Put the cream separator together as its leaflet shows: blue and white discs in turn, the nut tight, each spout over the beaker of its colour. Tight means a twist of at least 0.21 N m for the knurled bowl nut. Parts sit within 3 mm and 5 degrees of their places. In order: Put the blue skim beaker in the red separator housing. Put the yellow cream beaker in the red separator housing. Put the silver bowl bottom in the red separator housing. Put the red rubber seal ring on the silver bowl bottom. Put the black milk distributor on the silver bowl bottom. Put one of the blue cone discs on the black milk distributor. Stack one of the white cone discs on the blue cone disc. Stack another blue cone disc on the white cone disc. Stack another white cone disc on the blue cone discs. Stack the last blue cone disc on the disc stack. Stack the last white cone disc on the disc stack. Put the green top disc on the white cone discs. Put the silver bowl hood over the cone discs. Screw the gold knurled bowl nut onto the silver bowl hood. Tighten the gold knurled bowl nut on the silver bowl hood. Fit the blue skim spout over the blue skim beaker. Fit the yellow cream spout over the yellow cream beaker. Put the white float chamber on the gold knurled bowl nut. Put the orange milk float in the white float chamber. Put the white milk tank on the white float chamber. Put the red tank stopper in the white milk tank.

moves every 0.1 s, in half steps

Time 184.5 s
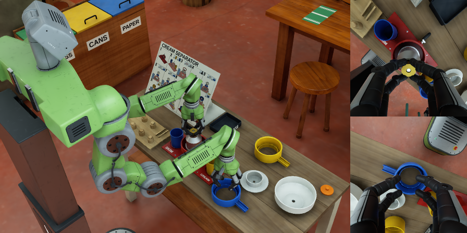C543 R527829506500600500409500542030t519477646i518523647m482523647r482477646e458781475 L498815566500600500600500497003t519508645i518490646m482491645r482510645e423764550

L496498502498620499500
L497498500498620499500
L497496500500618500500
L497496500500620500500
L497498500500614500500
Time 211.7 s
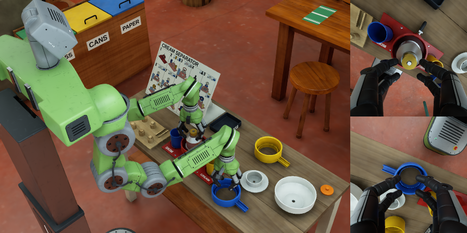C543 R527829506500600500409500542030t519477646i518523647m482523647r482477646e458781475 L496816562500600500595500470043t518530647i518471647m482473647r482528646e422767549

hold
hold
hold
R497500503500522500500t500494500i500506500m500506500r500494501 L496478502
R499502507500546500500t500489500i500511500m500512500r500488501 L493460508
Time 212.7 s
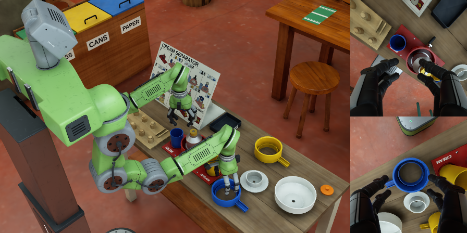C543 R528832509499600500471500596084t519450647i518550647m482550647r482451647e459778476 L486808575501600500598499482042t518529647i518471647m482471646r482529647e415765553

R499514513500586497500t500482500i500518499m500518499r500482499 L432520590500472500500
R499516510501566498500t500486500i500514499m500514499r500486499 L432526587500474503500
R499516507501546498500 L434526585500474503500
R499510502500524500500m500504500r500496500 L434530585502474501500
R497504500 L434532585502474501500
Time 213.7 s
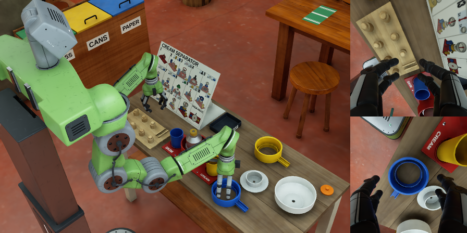C543 R528836512500600500523500597123t519430647i518569647m482570647r482430647e459777477 L452824622501600499595500530042t518529647i518471647m482471646r482529647e399774567

L449532564502480501500
L461524551503484500500
L473514534503490500500
L484506515500494500500
hold
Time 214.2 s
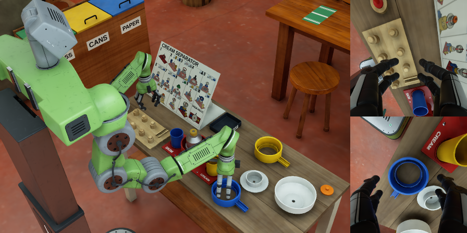C543 R528836512500600500523500597123t519430647i518569647m482570647r482430647e459777477 L445829631500600499592500540042t518529647i518471647m482471646r482529647e397775572

L498500499
hold
R498502499e502512501 Le502514501
R500520497 L498498499
R500540497
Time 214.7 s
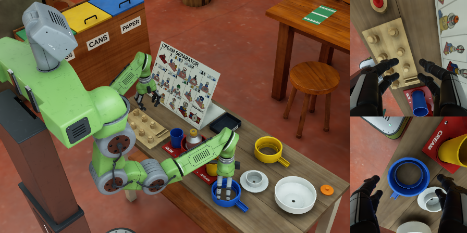C543 R528839512500600500523500597123t519430647i518569647m482570647r482430647e459780477 L444829631500600499592500540042t518529647i518471647m482471646r482529647e397777572

R500550497501500498500
R498554499
R498542499
R498528499
hold
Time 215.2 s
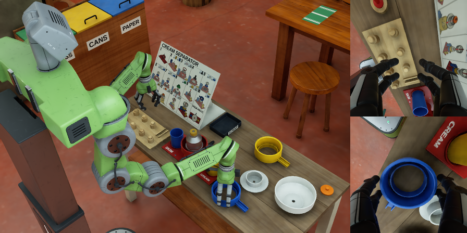C543 R528850511500600500523500597123t519430647i518569647m482570647r482430647e459783477 L445829631500600499592500540042t518529647i518471647m482471646r482529647e397777572

R498504499
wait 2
R498500499t500506500i500495500m500495500r500505500
hold
Ri500495500m500496500r500505500
Rt500502500i500495500m500496500r500504500
Ri500495500m500496500r500504500
Rt500502500i500501500m500496500r500501500
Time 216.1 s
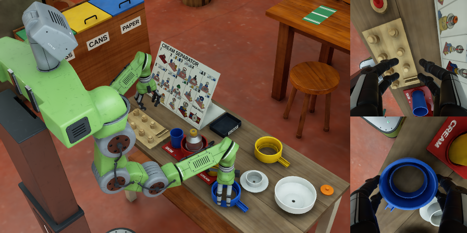C543 R528850511500600500523500597111t519436647i518563647m482564647r482436647e459783476 L445829631500600499592500540042t518529647i518471647m482471646r482529647e397777572

Ri500495501m500496501r500505501 L498498499
Rt500508501i500486502m500488502r500514502
Rt500514502i500476502m500479502r500523502
Rt500514502i500476502m500477502r500524502
R498486499
R497470500500498500500
R493446505500486500500t499514502m500479502
R488426514499468502500
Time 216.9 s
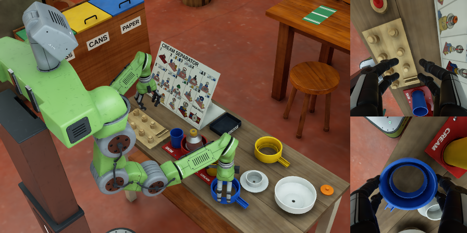C543 R527843512500600500517500599108t519437647i518561647m482561647r482438647e458782476 L445829631500600499592500540042t518529647i518471647m482471646r482529647e397777572

R479410527500438500500
R471406539500414500500
R468412543499400502500
R466420545499396502500
R467434541499400502500
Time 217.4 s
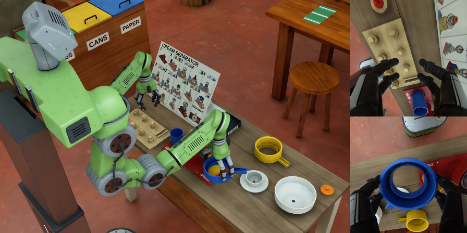C543 R520821522501600500442500582108t519437647i518561647m482561647r482438647e458776479 L445829632500600499592500540042t518529647i518471647m482471646r482529647e397777572

R470446538499410502500
R477460530499430502500
R484474521502452501500
R491488508502476501500
R496494502
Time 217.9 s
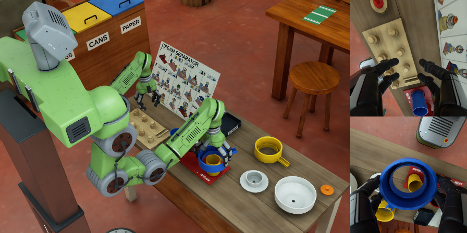C543 R516814528500600500412500547108t519437647i518561647m482561647r482438647e458773482 L445829632500600499592500540042t518529647i518471647m482471646r482529647e397777572

hold
R498498499500500500500
hold
B500495505
B501486513
B502474523
B503464532
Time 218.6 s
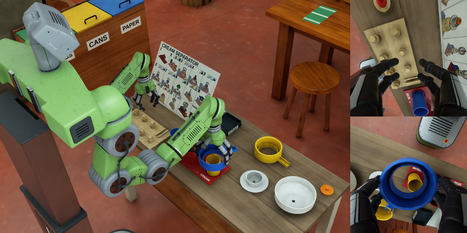C543 R517814529501600500410501544108t519437647i518561647m482561647r482438647e462773480 L443830630501600499590500543042t518529647i518471647m482471646r482529647e398777568

B503455540
B504448548
B506441553
B507436558
B507434561
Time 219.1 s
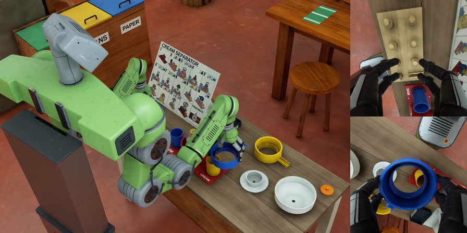C543 R529814531500600500405500530108t519437647i518561647m482561647r482438647e483773475 L440829620501600499583500556042t518529647i518471647m482471646r482529647e405777551

B507433563
B507433561
B506435559
B506440555
B505446550
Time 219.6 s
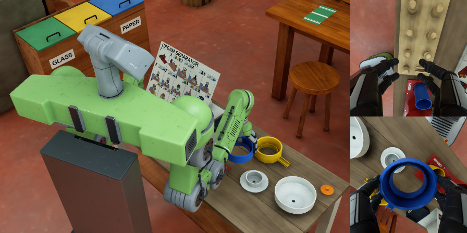C543 R543814539500600500400500509108t519437647i518561647m482561647r482438647e510773474 L437829606501600500569500573042t518529647i518471647m482471646r482529647e418777531

B504453543
B503461535
B502471527
R496496499 B501481517
B501492508
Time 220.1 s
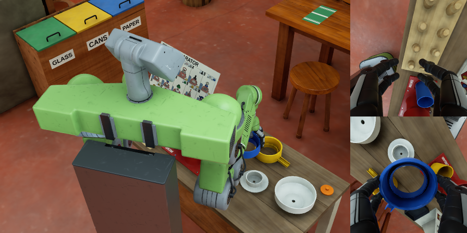C543 R551814545500600500400500495108t519437647i518561647m482561647r482438647e524773475 L437829597500600500558500581042t518529647i518471647m482471646r482529647e426777522

hold
hold
hold
hold
L503496497502500501500
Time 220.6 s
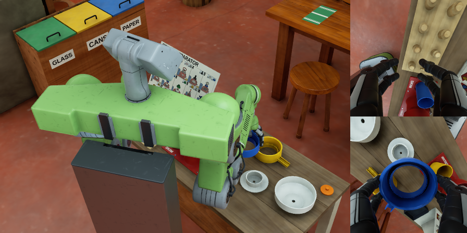C543 R550814545500600500400500495108t519437647i518561647m482561647r482438647e525773476 L436829597501600500558500581042t518529647i518471647m482471646r482529647e426777522

hold
hold
hold
L498500499
hold
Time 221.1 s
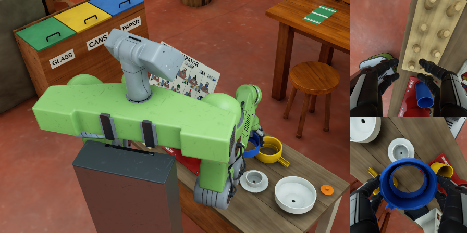C543 R551814545500600500400500495108t519437647i518561647m482561647r482438647e525773476 L436829597500600500558500581042t518529647i518471647m482471646r482529647e427777522

R496492499500496500500
R487482502500492500500
R470472511500480500500e493470505 Le500502503
R445466521500462500500
R423464528500446500500
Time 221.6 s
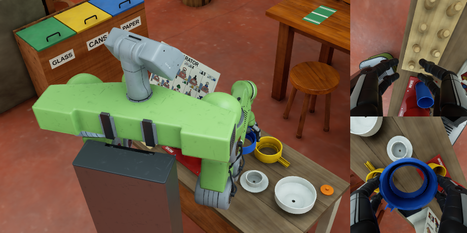C543 R545809548500600500402500481108t519437647i518561647m482561647r482438647e523768477 L436829597500600500558500581042t518529647i518471647m482471646r482529647e427777522

R409466535500438500500
R403468538500434500500
R401472538502432501500
R401478538502430501500
R401484538500430503500
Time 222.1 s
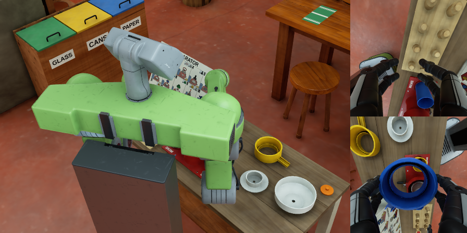C543 R520803557501600500429500429108t519437647i518561647m482561647r482438647e517765484 L436829597500600500558500581042t518529647i518471647m482471646r482529647e427777522

R403490538500432503500
R406498535502436501500
R421508530502446501500
R445520521502462501500
R470536511502478501500
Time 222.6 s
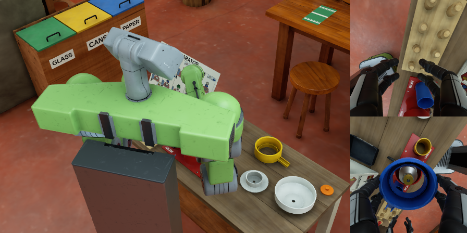C543 R499804566500600499473499404108t519437647i518561647m482561647r482438647e510765494 L436829597500600500558500581042t518529647i518471647m482471646r482529647e427777522

R489554501
R500556497502498501500
R503548497
R503530497
hold
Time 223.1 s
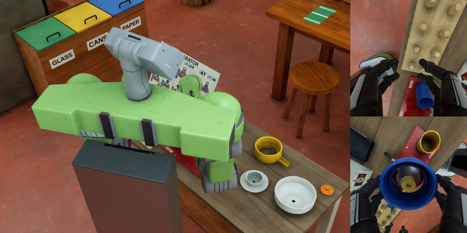C543 R497816567500600500478499403108t519437647i518561647m482561647r482438647e509772493 L436829597500600500558500581042t518529647i518471647m482471646r482529647e427777521

hold
hold
R501498498
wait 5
R501498496
hold
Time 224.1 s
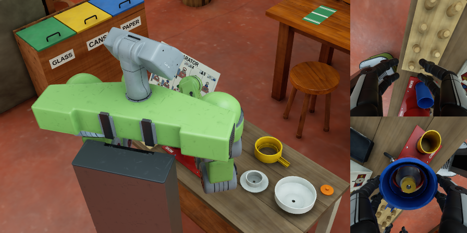C543 R497816567500600500477500403108t519437647i518561647m482561647r482438647e509773492 L436829597500600500558500581042t518529647i518471647m482471646r482529647e427777522

hold
hold
R503516497e500516503 Le502510504
R503532497
R503540497
R501528498
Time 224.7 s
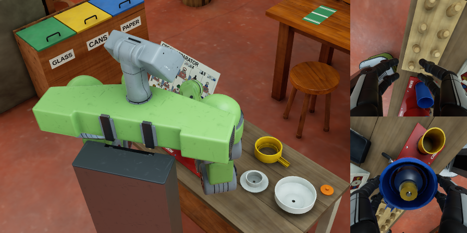C543 R498823567500600500477500403108t519437647i518561647m482561647r482438647e509776492 L436829598500600500558500581042t518529647i518471647m482471646r482529647e427779522

R501526496
R501518496 L500498497
hold
R501502498
hold
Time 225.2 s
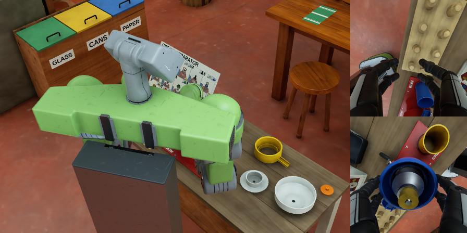C543 R498826566500600500477500403108t519437647i518561647m482561647r482438647e510778491 L436829597500600500558500581042t518529647i518471647m482471646r482529647e427779522

hold
R500500497t500510502i500484502m500484502r500518502
Rt500503501i500494501m500495501r500506501
Rt500499500i500501500m500501500r500499500
Rt500499500i500501500m500501500r500499500
Rt500498500i500502500m500502500r500498500
R501492498t500498500i500502500m500502500r500498500
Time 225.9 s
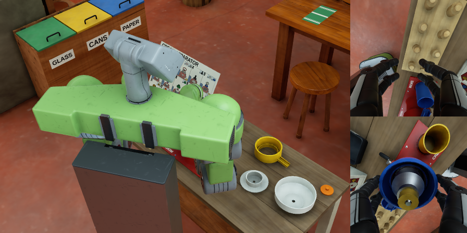C543 R498826566500600500477500403112t519435647i518564647m482564647r482436647e510778491 L436829597500600500558500581042t518529647i518471647m482471646r482529647e427779522

R505474497t500495500i500506500m500506500r500494500
R515456498501502498500t499493500i500508500m500507500r500493500
R544450498500504500500t499495500i500506500
R575454499500504500500
R602470499500506500500m500501500
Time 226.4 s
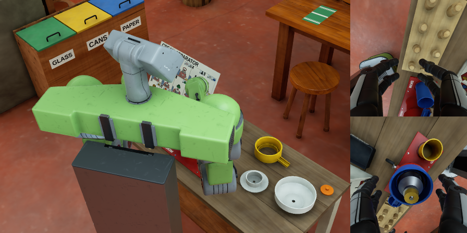C543 R506817567500600501476501403126t518428647i518572646m482572647r482428646e512774492 L436829597500600500558500581042t518529647i518471647m482471646r482529647e427779522

R616486498498506499500
R620498499498508499500
R620506499500508500500
R619514497500508500500
R619516497500506497500
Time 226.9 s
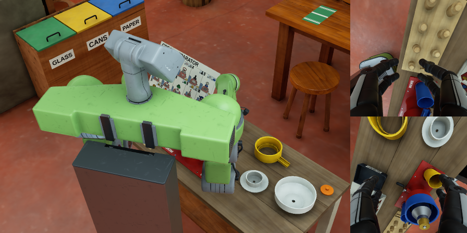C543 R533817567499600500470500405126t518428647i518572647m482572647r482428646e523774493 L436829597500600500558500581042t518529647i518471647m482471646r482529647e427779522

R616520498500506497500
R616526500501508498500
R615532499501508498500
R612534499501506498500
R605538498503506497500
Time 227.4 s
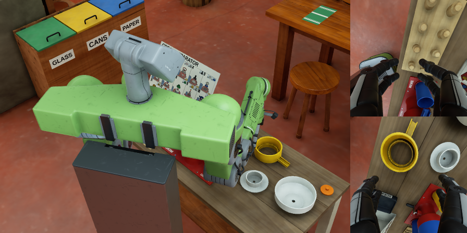C543 R566824567499600499464499407126t518428647i518572647m482572647r482428646e536774498 L436829597500600500558500581042t518529647i518471647m482471646r482529647e426779522

R591542499503506497500
R562540499
R535532499
R513520498
R501506498501502498500
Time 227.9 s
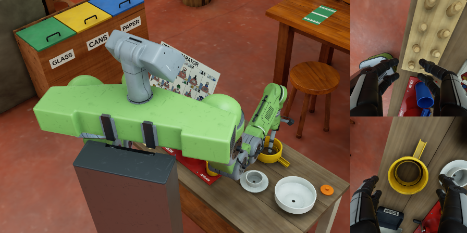C543 R581834567500600500461500408126t518428647i518572647m482572647r482428646e543774500 L436829597500600500558500581042t518529647i518471647m482471646r482529647e426779522

hold
hold
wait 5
R498498499
hold
R498498499
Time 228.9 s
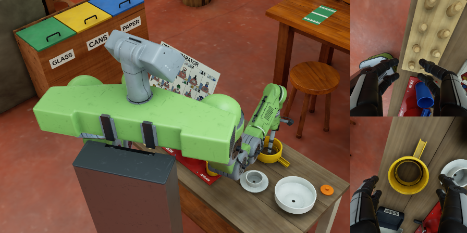C543 R580834567500600500461500408126t518428647i518572647m482572647r482428646e543774500 L436829597500600500558500581042t518529647i518471647m482471646r482529647e427779522

hold
hold
R498518499t500502500i500496501m500496501r500504501
R498540499t500511503i500483505m500483505r500517505
R500554497t500503500i500496501m500496501r500505501
R500554497t500511502i500484503m500484503r500516503
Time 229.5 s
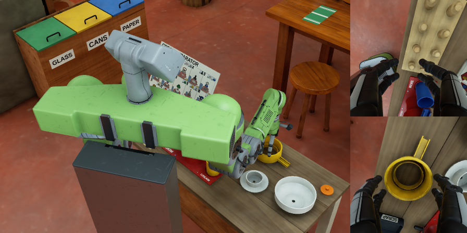C543 R580840567500600500461499408112t518435649i518562650m482562650r482438650e543775500 L436829597500600500558500581042t518529647i518471647m482471646r482529647e427779522

R501542498501500498500t500495498i500507497m500507497r500493497
R500528497i500508497m500508497r500491497
R500518497t500493498i500508497m500509497r500491497
R498504499t500498499i500504498m500504498r500495498
Ri500501500m500501500r500499500
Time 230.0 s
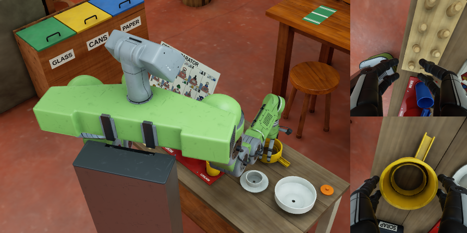C543 R581847568500600500461500408124t518430647i518570646m482570646r482429646e543775500 L436829597500600500558500581042t518529647i518471647m482471646r482529647e427779522

hold
Rt500505500i500496500m500496500r500504500
Rt500506500i500494500m500495500r500506500
R500500500m500495500r500505500
Rt500503500i500495500m500495500r500505500
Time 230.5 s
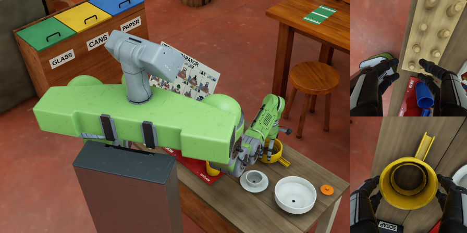C543 R580848568500600500461500408113t518436646i518565646m482565647r482435646e543776500 L436829597500600500558500581042t518529647i518471647m482471646r482529647e427779522

Ri500495500m500495500r500505500
Rt500502500i500499500m500495500r500505500
Rt500501501i500495501m500496501r500505501
Rt500507502i500486502m500488502r500514502
Rt500513503i500477503m500479503r500522503
Rt500514502i500476502m500477502r500524502
R498496496r500524502
R497482497
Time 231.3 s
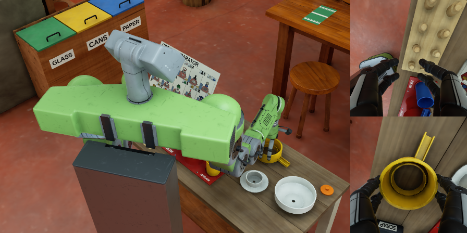C543 R580847567500600500461500408108t518438647i518562647m482561647r482438646e543776500 L436829597500600500558500581042t518529647i518471647m482471646r482529647e427779522

R491464498
R472438499
R450422496e475506492
R429412499
R416416499
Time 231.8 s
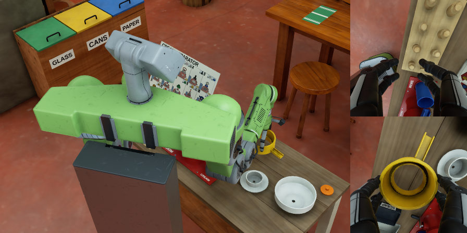C543 R569830567501600501461501408108t519438647i518562647m482561647r482438647e538777497 L436829597500600500558500581042t518529647i518471647m482471646r482529647e427779522

R408422499
R403426498
R401432498
R398434499
R396438497
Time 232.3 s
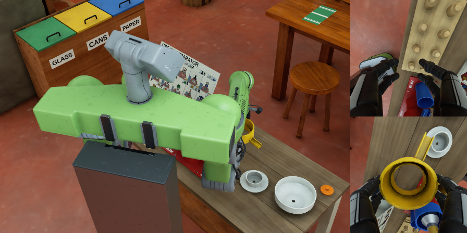C543 R547814567501600501460501408108t519438647i518562647m482561647r482438647e527773495 L436829597500600500558500581042t518529647i518471647m482471646r482529647e427779522

R394442497
R391446498
R389448499
R388454498
R386462497
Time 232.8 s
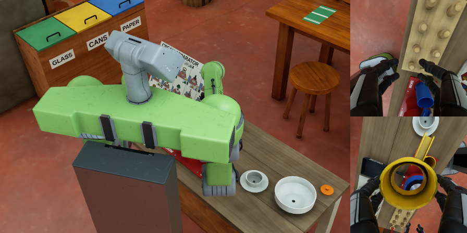C543 R517800567501600500461501408108t519438647i518562647m482561647r482438647e517764494 L436829597500600500558500581042t518529647i518471647m482471646r482529647e427779522

R389476496
R399490497e466456497 Le500502503
R426516497
R454538497
R480550496
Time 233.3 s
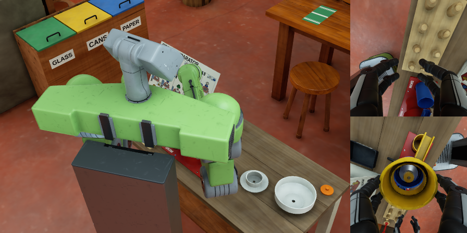C543 R497803567501600500460500408108t519438647i518562647m482561647r482438647e509759493 L436829597500600500558500581042t518529647i518471647m482471646r482529647e427779522

R496540499
R503524497
hold
hold
hold
